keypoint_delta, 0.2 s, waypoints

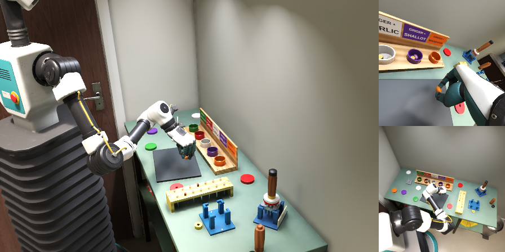R -56 807 1302, -1 100 0, 91 1 -41, 4, tips 15 31 124, 16 57 125, 7 44 64, -10 41 57, -22 41 51. Base. Camera 873, -3 46 89, 100 6 0

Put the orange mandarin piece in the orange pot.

R602491497508501501497500500t501511497i502489496m500501499r500500500l500500500 B500500500
